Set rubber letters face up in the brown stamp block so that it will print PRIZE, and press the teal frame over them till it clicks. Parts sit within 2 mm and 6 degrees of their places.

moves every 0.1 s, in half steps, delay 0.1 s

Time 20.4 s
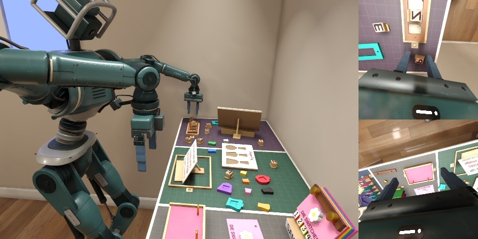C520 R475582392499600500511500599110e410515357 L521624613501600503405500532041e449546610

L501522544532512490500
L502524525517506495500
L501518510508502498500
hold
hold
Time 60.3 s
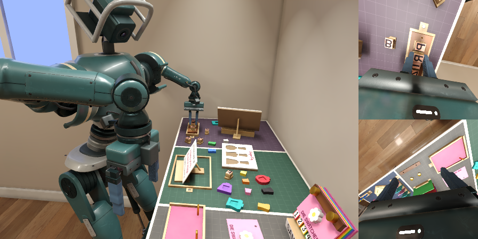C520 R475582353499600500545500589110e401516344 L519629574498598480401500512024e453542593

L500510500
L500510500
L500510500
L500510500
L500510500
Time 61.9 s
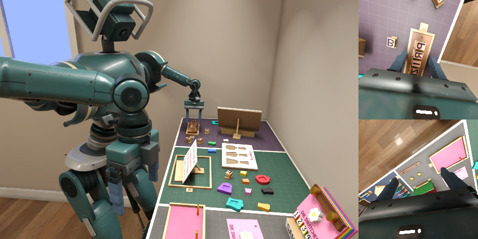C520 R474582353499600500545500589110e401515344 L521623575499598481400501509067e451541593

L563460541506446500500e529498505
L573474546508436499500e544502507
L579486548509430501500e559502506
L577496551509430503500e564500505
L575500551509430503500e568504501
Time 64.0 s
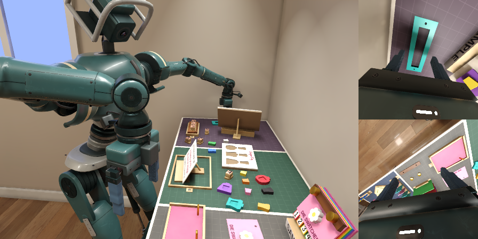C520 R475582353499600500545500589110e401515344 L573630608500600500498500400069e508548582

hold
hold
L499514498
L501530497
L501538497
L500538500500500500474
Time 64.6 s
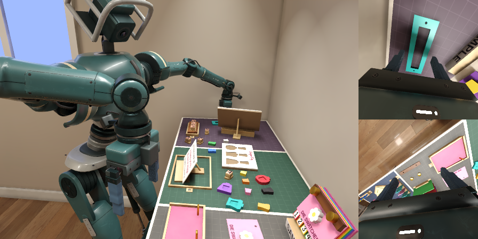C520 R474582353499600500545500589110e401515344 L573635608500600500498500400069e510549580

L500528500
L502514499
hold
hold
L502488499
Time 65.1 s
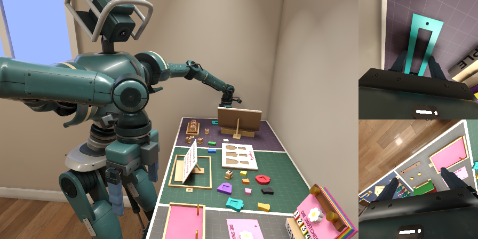C520 R474582353499600500545500589110e401515344 L573639608500600500498500400055e512551579

L499470498500498500500
L490446495500492500500
L477428488500482500500
L454428475500462500500
L431436461499444498500e394478549
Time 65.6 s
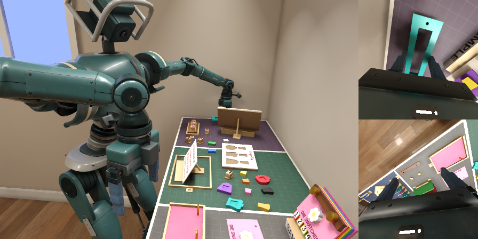C520 R475582353499600500545500589110e401515344 L569627606500600500509500400055e499545587

L416446455499432498500e386484539
L409458452499428498500e391486527
L408476450500428500500e404484516
L409490452500428500500e410482508
L409500452498426501500e415482502
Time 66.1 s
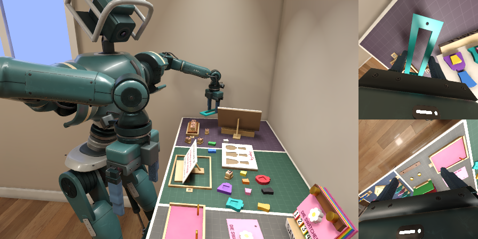C520 R474582353499600500545500589110e401515344 L545615594501600501567500426055e470540594

L409508452498428501500e423482497
L409522453500430500500e429486493
L417534457499436498500e436490491
L442544470497454499500e467498494
L468546485498476501500e491504499
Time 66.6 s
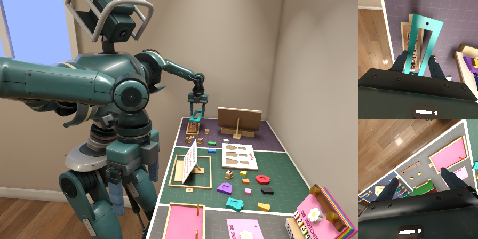C520 R474582353499600500545500589110e401515344 L522621582501600500598499480055e452537593

L487534494501490502500
L497516497
hold
hold
hold
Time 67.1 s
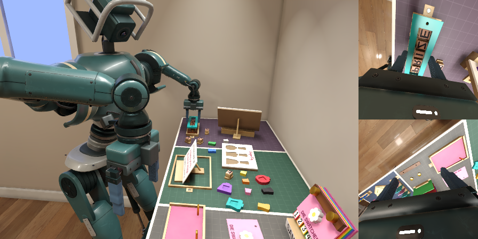C520 R475582353499600500545500589110e401515344 L519627581500600500599500487055e453538593

L503502501
L504506499498498501500
L504508499
L502510499
L500510500
L500508500
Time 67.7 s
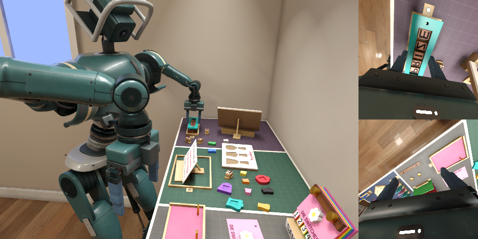C520 R475582353499600500545500589110e401515344 L520629581499600499599501488055e455538593

L500508500
L500510500
L500510500
L500510500
L500508500
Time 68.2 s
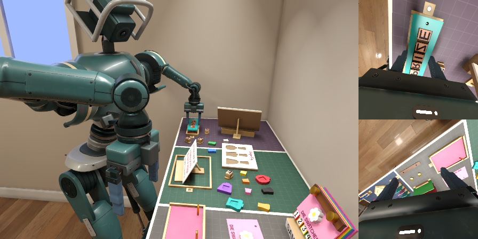C520 R475582353499600500545500589110e401515344 L520632581499600499599500488055e456539594

L500508500
L500508500
hold
L500500500500500500500
hold
hold
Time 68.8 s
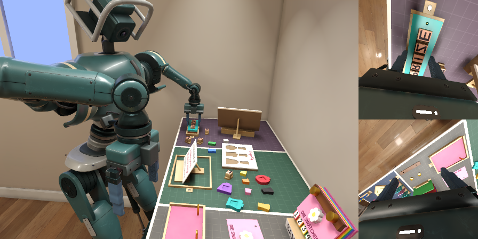C520 R475582353499600500545500589110e401515344 L520633581499600499599501488055e457539594

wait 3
L498504501
L498510501
L498514501502500499500
L498518501
L498522501
L498526501
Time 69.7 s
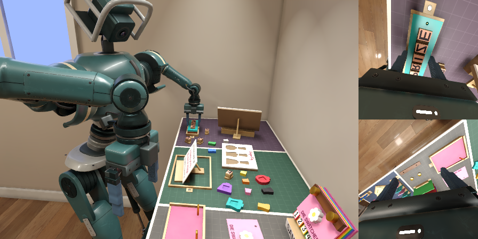C520 R474582353499600500545500589110e401515344 L520633580500600500599500488055e457539594

L498530501
L496534501
L496536501
L496538501
hold
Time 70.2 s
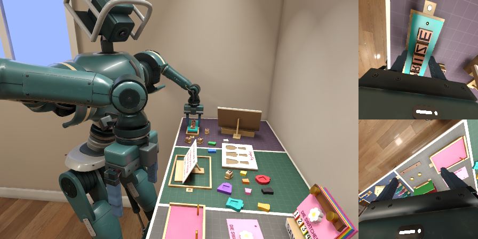C520 R474582353500600500545500589110e401515344 L520634581501600500599499488055e458539594

hold
L498520501
L498506501497502503510
L498504501499502503509
L498502501
hold
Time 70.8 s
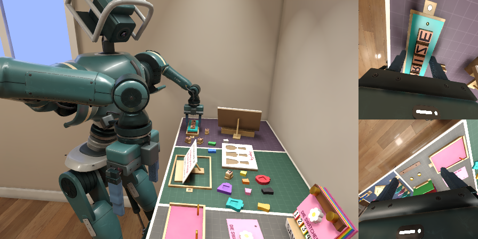C520 R475582354499600500545500589110e401515344 L520635581500600500599500488064e458539594

L500494500498500501505
L500482500
L499466498e482494497
L496442495e471490495
L494422489500498500540e460484492
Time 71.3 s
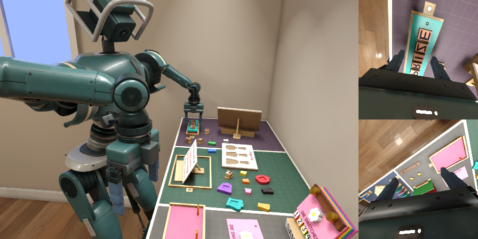C520 R475582353499600500545500589110e401515344 L520628580500600499599500487069e453537593

L481414474500498500540e454478487
L471416461500500500532e451476484
L468434460e462482485
L474458466
L486480481
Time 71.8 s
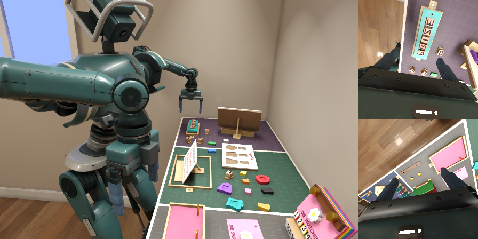C520 R474582353499600500545500589110e401515344 L513608573500600500599500488109e442532590

L496494493
hold
L500502500
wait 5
L502500499
hold
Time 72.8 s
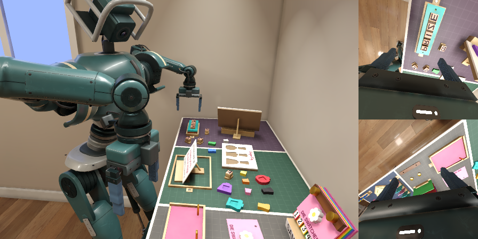C520 R475582353499600500545500589110e401515344 L512606571500600499599500488110e442531589

hold
hold
hold
hold
hold
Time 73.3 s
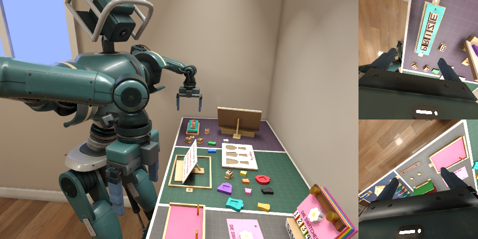C520 R475582353499600500545500589110e401515344 L512606571500600499599500488110e442531589

hold
hold
hold
hold
hold
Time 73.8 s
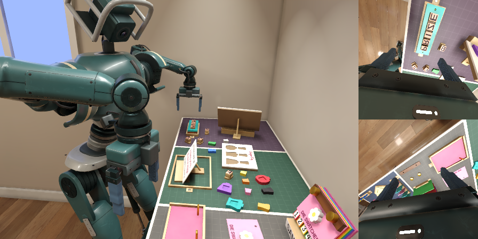C520 R475582353499600500545500589110e401515344 L512606571500600499599500488110e442531589

done
